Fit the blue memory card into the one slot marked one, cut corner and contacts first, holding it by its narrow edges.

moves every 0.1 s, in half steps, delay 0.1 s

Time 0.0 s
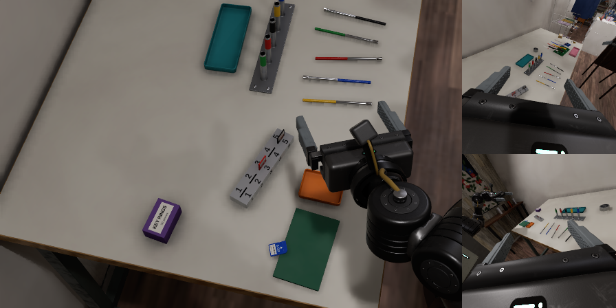C559 R617701505416512447450518584110e729726546 L527690384480533592598505519110e580710292

hold
L496508496500500498500
L489522489500500496500
R500500500 L476546481494500481500
L467568472487500455500
L463576472481498438500
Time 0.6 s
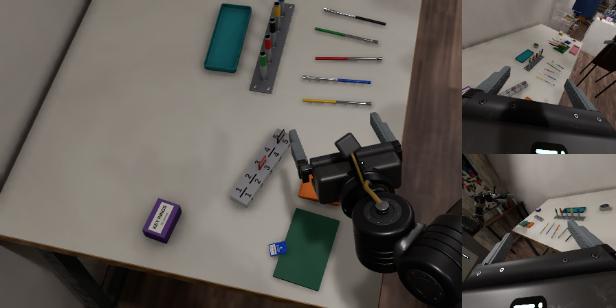C559 R617701505416512447450518585110e729726546 L523699380486540591598490519110e580707292

L467572474476496432500
L471566477470492433500e456404519
L473562479467490435500e451396530
L474560481465486438500
L474560481463484438494
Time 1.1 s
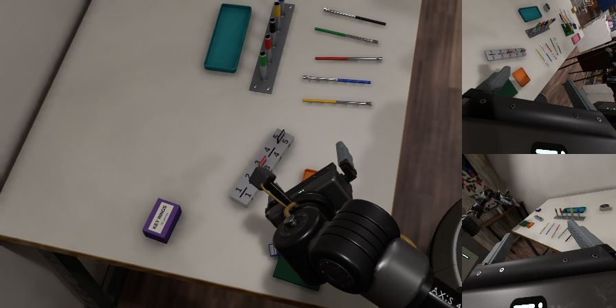C559 R617701505416512447450518585110e729726546 L515716373511562578574443535110e567685299

L478554484464484448500
L483544488469488459500
L489532489472490467500
L491530491473488471490
L491530491473488473500
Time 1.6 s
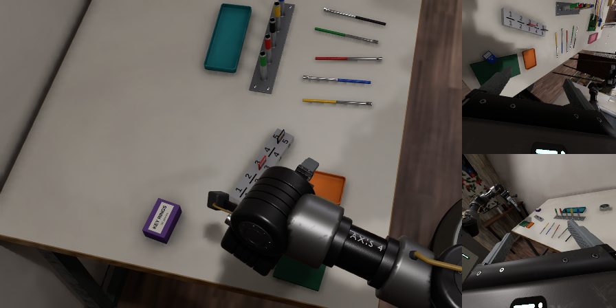C559 R617701505416512447450518585110e729726546 L511727370528574562544433560094e552673313

L489530491473488475500
L489532491473488475500e463458563
L489532491471486475489e465456568
L491534491467484474500e463458579
L491534491465484474500e461466587
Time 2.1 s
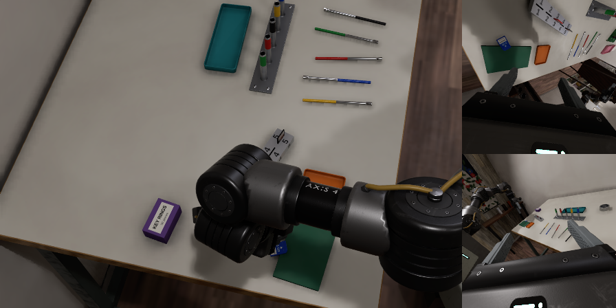C559 R617701505416512447450518585110e729726546 L508735368540579546521443579083e543663330

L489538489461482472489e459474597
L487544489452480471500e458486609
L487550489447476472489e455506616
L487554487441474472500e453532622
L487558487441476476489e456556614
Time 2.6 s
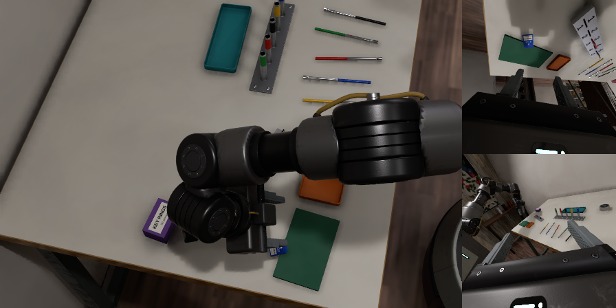C559 R617701505416512447450518585110e729726546 L504747365555581520492481598061e531662360

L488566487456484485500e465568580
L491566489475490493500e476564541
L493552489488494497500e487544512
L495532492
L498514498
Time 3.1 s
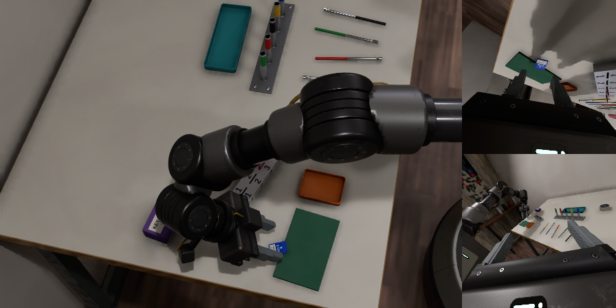C559 R617701505416512447450518585110e729725546 L502761363561579507483505598050e525675371

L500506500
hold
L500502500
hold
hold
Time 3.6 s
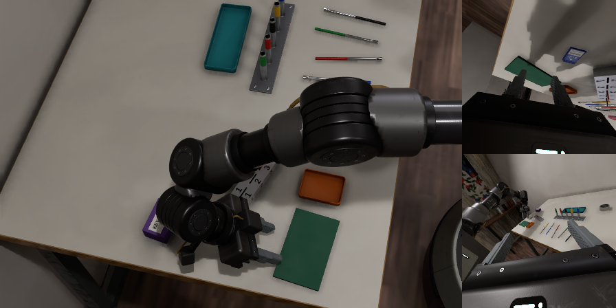C559 R617701505416512447450518585110e729725546 L502762363561579507483504598050e525676371

hold
L491498505500500502490e500498504
L477498513e501496508
L460496523501502508500e499498512
L449496528502502516500e499500510
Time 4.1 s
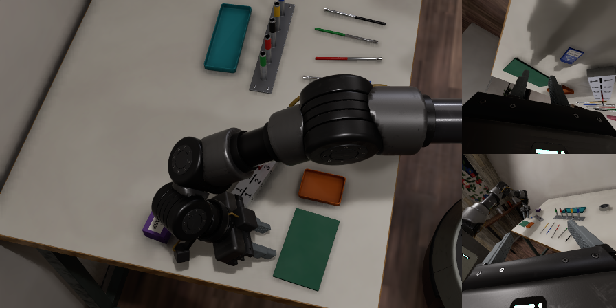C559 R617701505416512447450518585110e729726546 L497761365559581507483504599040e525676372

L443502531501502524500e500496502
L447510528501502528500
L460512523502502522500
L477512513501502512500
L489508505
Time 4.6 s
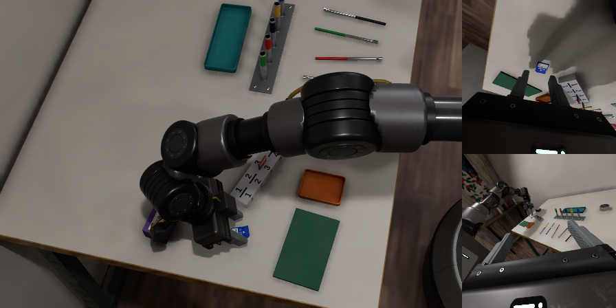C559 R617701505416512447450518585110e729726546 L486763372544590507485500599040e525676373

L494504503
hold
L502500500
hold
hold
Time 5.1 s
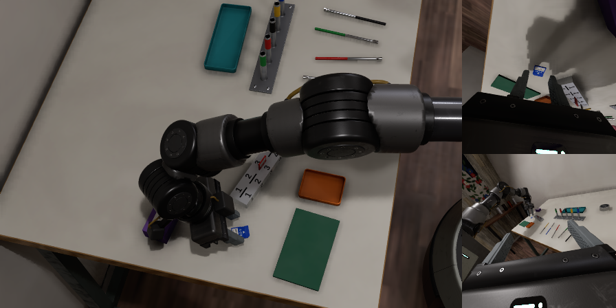C559 R617701505416512447450518585110e729726546 L485764372543590507485500599040e525676373

hold
L500508500500502500497
L498518500
L498518498
L500512498500500500497
L500506500
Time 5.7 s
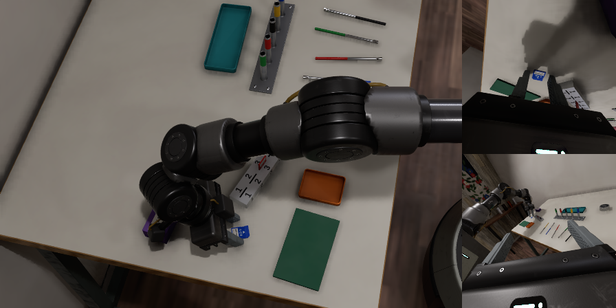C559 R617701505416512447450518585110e729726546 L485767372544590506486500599034e524679373

L500502502500500500497
L500500500
L500500500500500500497
hold
L500500500500500500497
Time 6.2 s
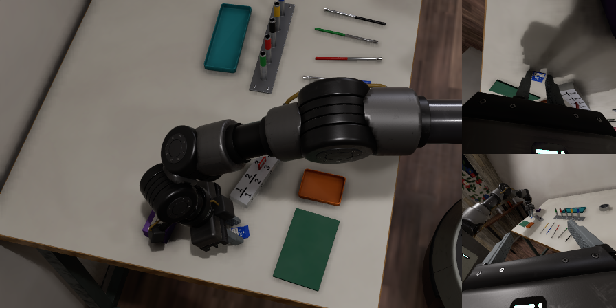C559 R617701505416512447450518585110e729726546 L485768372544590506486500599028e524679373

hold
L500500500500500500496
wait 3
L500500500500500500497
hold
hold
L502486500500500500495
L500470502500502504500
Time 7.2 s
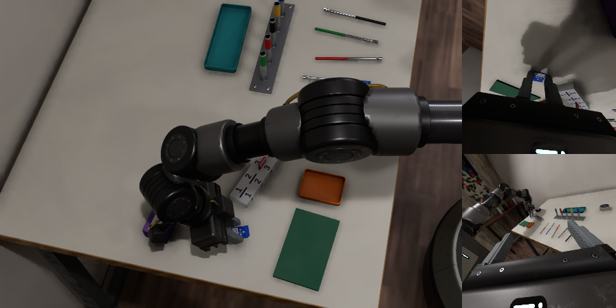C559 R617701505416512447450518585110e729726546 L485767372544590506486500599024e524678373

L501448508510504515504
L504434514519508526500
L508438515522512532500e541426397
L508454515522514536500
L504468518522514538500
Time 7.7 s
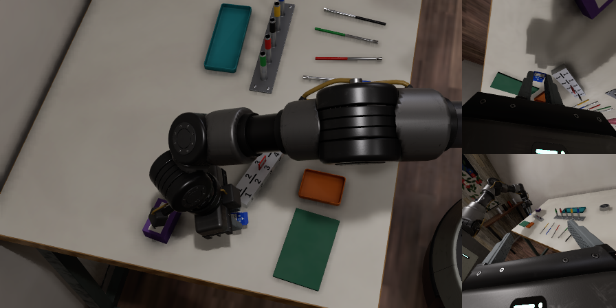C559 R618701505416512447449518584110e729726546 L486754375526595515494486599023e533662353

L500476522521514540500e550484390
L503480524519514540500e552482408
L505480524519516544500e555480417
L505484526520516552500e559492413
L505490528519516558500e557504417
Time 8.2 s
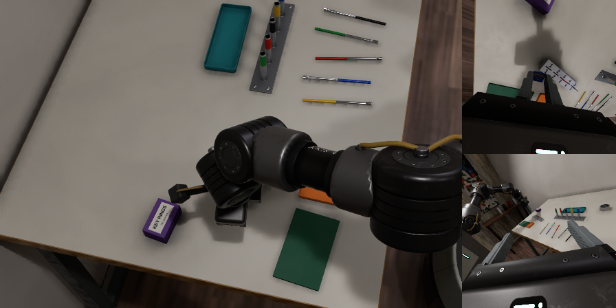C559 R617701505416512447449518584110e729726546 L487749380492595531517471594023e546658328

L505496528517516560500e551508432
L505500526515516563500
L502504522511514563500
L502508520509512565500
L502514516505510566500
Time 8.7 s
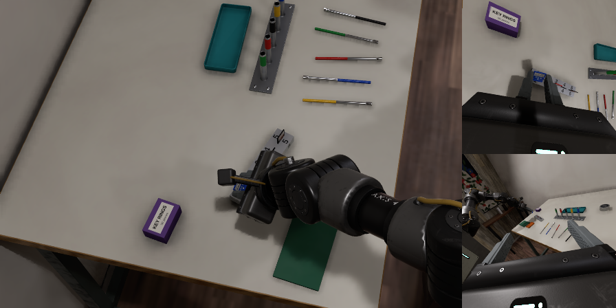C559 R617701505416512447449518584110e729726546 L488748387450574546545477586023e556662314

L504520514503508562500
L501524508502504550500
L501528506500500536500
L498528502
L498524500499500506500
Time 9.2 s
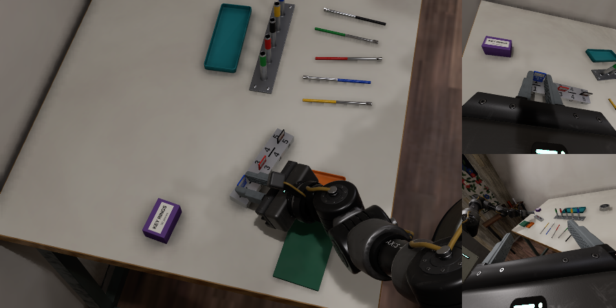C559 R617701505416512447450518584110e729726546 L489754390426545549554497584023e552677313

L498514500
L500508500
L500504500
hold
hold
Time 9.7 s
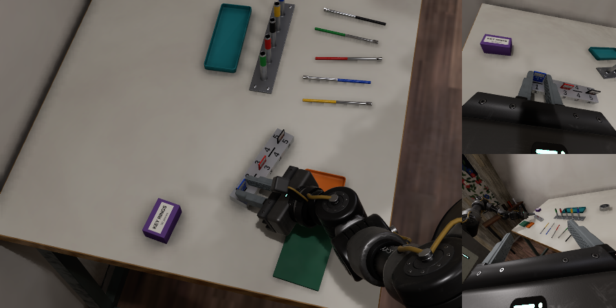C559 R617701505416512447450518585110e729726546 L488757390425545549555498584023e551678313

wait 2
L502506500
L504510502
L502508502
L498504502
L500502500
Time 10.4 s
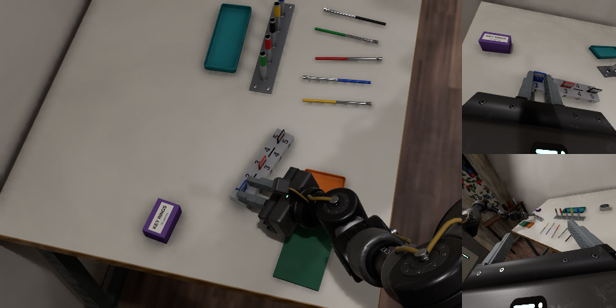C559 R617701505416512447450518585110e729726546 L489759390425545549555498584023e550680314

L504500498
L502500500
L498502502
L498502500
L502500498
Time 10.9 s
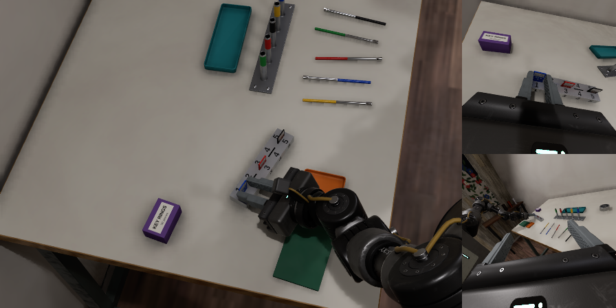C559 R617701505416512447450518585110e729726546 L489759390426545549555498584023e550680314

L502500500
L500502502
hold
L500502500
hold
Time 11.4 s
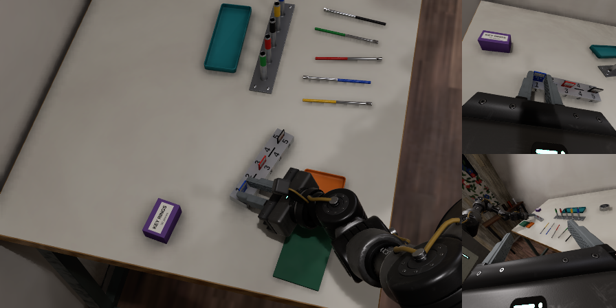C559 R617701505416512447450518585110e729726546 L489759390425545549555498584023e550680314

L500502500
hold
hold
L502502500
L502506500500502500500
L500510500
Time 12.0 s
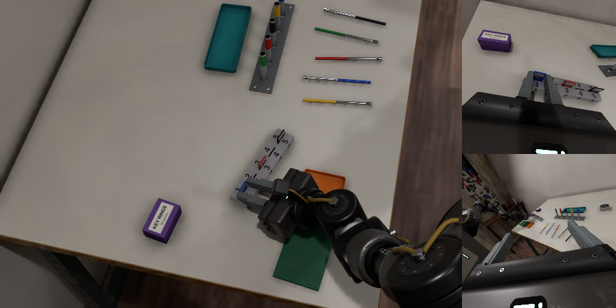C559 R617701505416512447450518585110e729726546 L489760390426545550555498584023e549681314

L500510500
L500508500
L500506500
hold
hold
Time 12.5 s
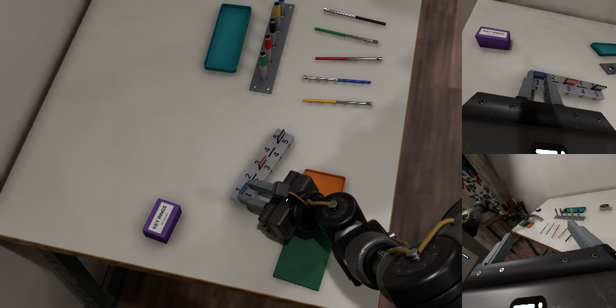C559 R617701505416512447450518585110e729726546 L489762390426544550555499583023e548682315

hold
L500502500500500498513
hold
hold
L502500500
L507496493
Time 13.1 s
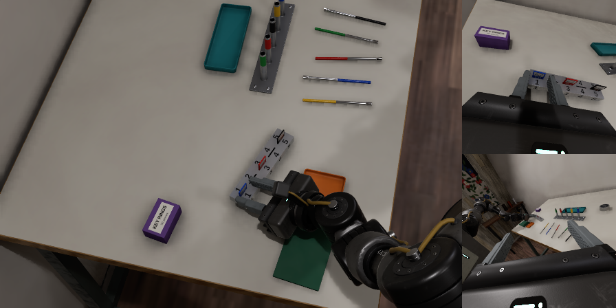C559 R617701505416512447450518585110e729726546 L489762390426545550555498583036e549682315

L515488488
L528472481
L539458475
L545442469
L545434471
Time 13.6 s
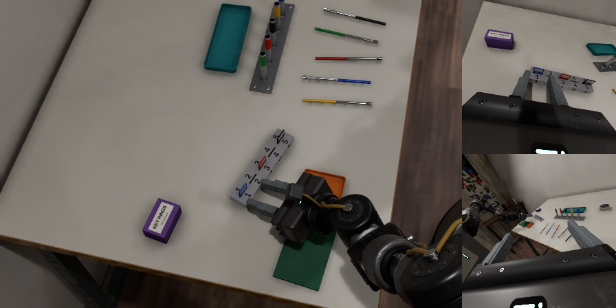C559 R617701505416512447449518584110e729726546 L497754385426545550555498583036e555672311

L536446478
L521464486
L507484493
L502496498500500500500
hold
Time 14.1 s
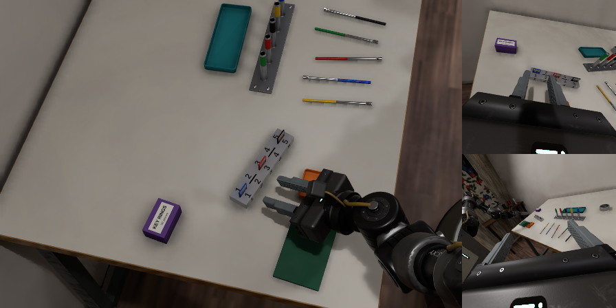C559 R617701505416512447450518585110e729726546 L502745381426545550555498583036e562663309

hold
hold
hold
hold
hold
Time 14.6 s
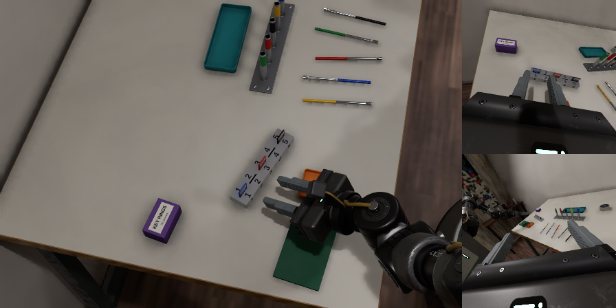C559 R617701505416512447450518585110e729726546 L502745381426545550555498583036e562663309

hold
hold
hold
